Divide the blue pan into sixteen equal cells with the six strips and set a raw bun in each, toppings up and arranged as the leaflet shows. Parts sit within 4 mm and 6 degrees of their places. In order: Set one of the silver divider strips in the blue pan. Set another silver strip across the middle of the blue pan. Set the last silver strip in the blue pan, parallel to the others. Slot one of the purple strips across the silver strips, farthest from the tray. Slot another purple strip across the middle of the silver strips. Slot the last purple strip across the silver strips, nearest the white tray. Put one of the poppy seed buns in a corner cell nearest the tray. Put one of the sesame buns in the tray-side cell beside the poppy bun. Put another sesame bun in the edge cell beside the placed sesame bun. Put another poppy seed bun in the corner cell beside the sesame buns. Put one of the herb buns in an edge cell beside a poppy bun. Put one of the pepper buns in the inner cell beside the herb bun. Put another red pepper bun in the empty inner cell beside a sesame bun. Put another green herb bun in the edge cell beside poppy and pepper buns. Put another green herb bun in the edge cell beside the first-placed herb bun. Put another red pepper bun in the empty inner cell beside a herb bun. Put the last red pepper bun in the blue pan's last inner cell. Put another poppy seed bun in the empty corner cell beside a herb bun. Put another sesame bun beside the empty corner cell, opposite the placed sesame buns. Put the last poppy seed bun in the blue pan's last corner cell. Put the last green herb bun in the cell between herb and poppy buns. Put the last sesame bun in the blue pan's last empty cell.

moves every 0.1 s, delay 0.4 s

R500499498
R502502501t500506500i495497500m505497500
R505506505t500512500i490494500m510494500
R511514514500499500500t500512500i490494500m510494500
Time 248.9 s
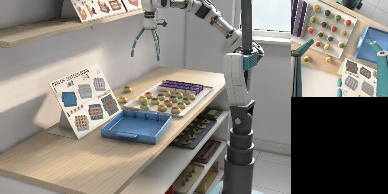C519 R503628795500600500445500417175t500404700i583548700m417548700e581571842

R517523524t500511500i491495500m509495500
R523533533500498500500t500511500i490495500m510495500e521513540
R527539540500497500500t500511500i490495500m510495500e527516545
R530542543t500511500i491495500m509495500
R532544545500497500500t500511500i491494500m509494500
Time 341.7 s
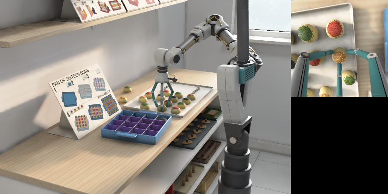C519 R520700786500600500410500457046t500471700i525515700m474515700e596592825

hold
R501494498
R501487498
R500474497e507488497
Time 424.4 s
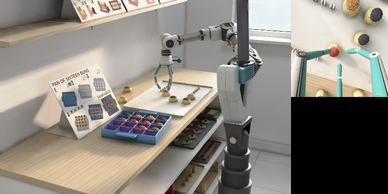C519 R529691846500600499443499418056t500465699i529517699m470517699e619604834

hold
hold
R501501499
R501505498
R501510498
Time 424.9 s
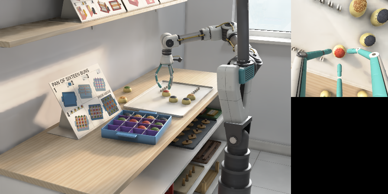C519 R529691850500600500443500418056t500465699i529517699m470517699e619603834

R500514498
R500517499
R500517499t500502500i498499500m502499500
R500514499t500503499i496498499m504498499
R501511498t500507499i491495498m509495498
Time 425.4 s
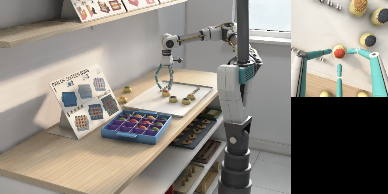C519 R529692850500600500443500418056t500465699i529517699m470517699e619604834

Rt500501500i499500500m501499500
Rt500504500i496497500m505497500
Rt500498501i504502502m496502502
Rt500501501i500500501m499501501
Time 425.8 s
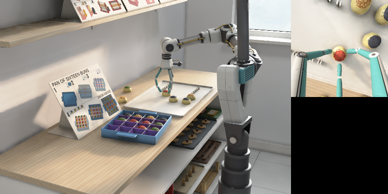C519 R529698850500600500443500418052t500467699i528516699m472516699e619606834

R500499499t500502500i497498500m503498500
Rt500507498i490494497m510494497
Rt500507498m510494497
Rt500507499i491495498
hold
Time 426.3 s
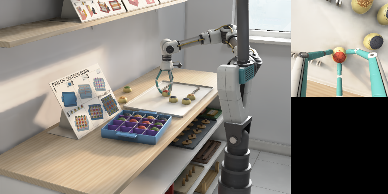C519 R530700850500600500443500418048t500470700i526515700m474515700e619607835

hold
hold
R500493498
R500485498
R500472497e501491498
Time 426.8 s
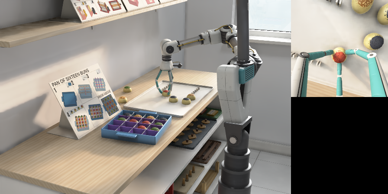C519 R529700850500600500443500418043t500472699i524514699m476514699e619607835

R499462493e501487497
R494463482e498483495
R489471470
R484483454
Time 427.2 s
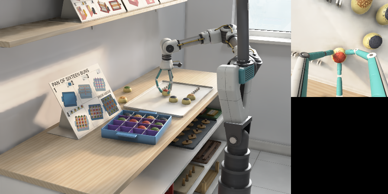C519 R529698850500600500443500418042t500472699i523513699m476514699e619607834

R479491444
R477496436e476491494
R475498433e470490492
R475499432e469488490
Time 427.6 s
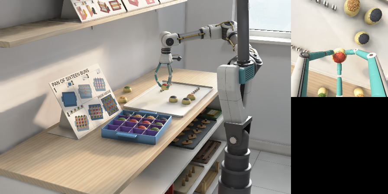C519 R527687844500600500443500418042t500473699i523513699m476513699e619602833

R475499432e466488488
R476499433
R476498433m509497499
R476499433e460492483
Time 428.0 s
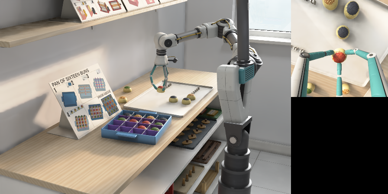C519 R519686824500600501443501418041t500473699i523513699m476513699e611598831

R476499433e460492481
R475499432e459491478
R475499433e457493475
R475498433e457494473
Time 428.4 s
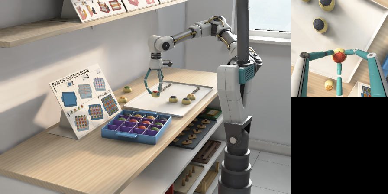C519 R511686803500600501443501418041t500473699i523513699m477514699e599594827

R475498433e457496471
R476499433e458497469
R476499433e458498466
R475499433i491497498m508495498e459500464
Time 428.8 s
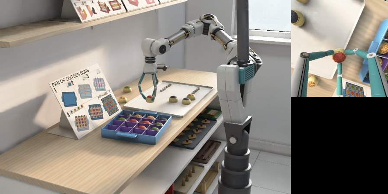C519 R503686782500600501443501418041t500473699i523513699m477514700e585591819

R475499432e459502461
R475499432e461501458
R476499433e462503456
R476498433e464504454
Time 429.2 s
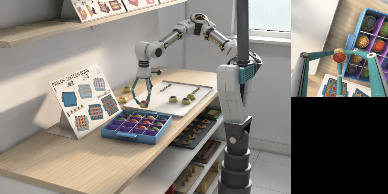C519 R495686760500600501443501418041t500473699i523513699m477514700e571589809

R476499433e467507454
R477499437e469508453
R479500443e474508456
R484499456
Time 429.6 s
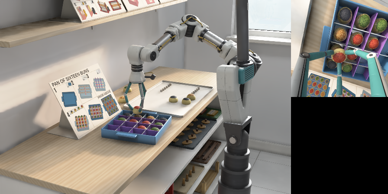C519 R486686739500600501443501418040t500473699i523513699m477513700e557588795

R490499468
R495499482
hold
hold
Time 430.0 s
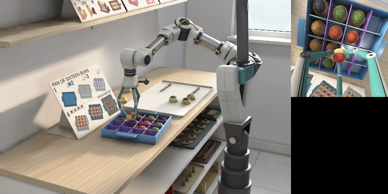C519 R478686719500600500443501418040t500473699i523513699m477513700e546590779

hold
hold
R501502499
R501505498m509497498
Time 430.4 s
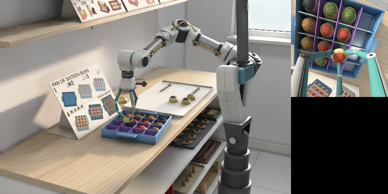C519 R476686713500600500443500418040t500473699i523513699m477513700e543592772

R502510497
R503514497
R503517497
R502517498
R501514498
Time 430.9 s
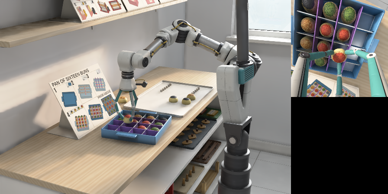C519 R476687713500600500443500418040t500473699i523513699m477513700e543592773

R501510499t500503499i494498498m506497498
R501504499t500501500i498499500m502499500
R501500499t500499500i501500500m499500500
Rt500498500i501501500m499501500
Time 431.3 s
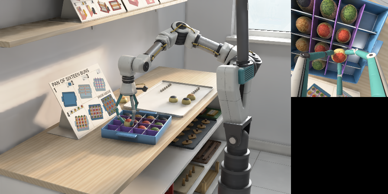C519 R477693712500600500443500418040t500474699i523513699m477514700e542595773

Rt500498500i502501500m498501500
Rt500497500i503502500m497502500
Ri503502500
Rt500498500
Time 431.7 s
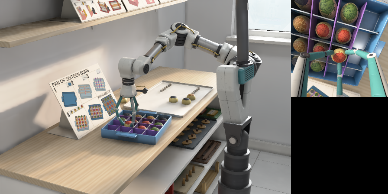C519 R477695712500600500443500418041t500473699i523513699m476514700e541596773

hold
R501495500t500496500i503502500m497501499e500498499
R502489500e503493500
R506483506m497501500e506489505
R513481515e513486517
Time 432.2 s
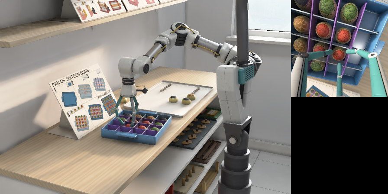C519 R477694712500600500443500418049t500469699i527516699m473516700e541596773

R523483529e521484531
R534490541e528485543
R541496551e534488551
R545499555e540489554
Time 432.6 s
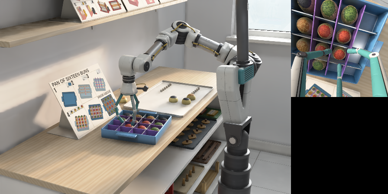C519 R478691713500600500443500418056t500466699i529517699m470517699e542594773

R546501557e542493553
R546501557e545495551
R547501556e548497549
R546501556e551499547
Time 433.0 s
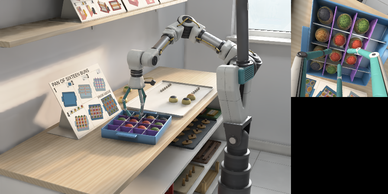C519 R488688727499600500443500418056t500466699i529517699m470517700e551588785

R546501556e554500544
R546501556e557503542
R546501557e561505540
R546500556e564509538
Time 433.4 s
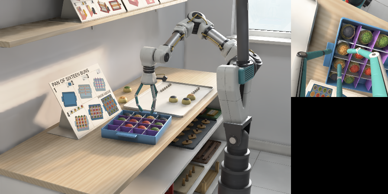C519 R501689743499600500443499418056t500466699i529517699m470517700e566586802

R547501556e565512534
R546501556e567514530
R546501556e569516526
R546501556e572520523
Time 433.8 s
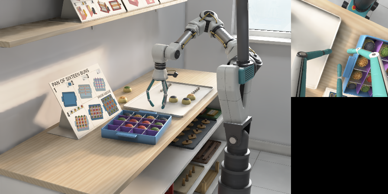C519 R516689762499600500443499418056t500466699i529517699m470517700e584586816

R546501556e573524519
R546501556e572526514
R544501554e570536512
R542500551e565540508
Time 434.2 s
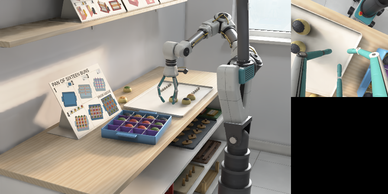C519 R533690784499600500443499418056t500466699i529517699m470517700e607590827

R536501543
R527500533
R517499520
hold
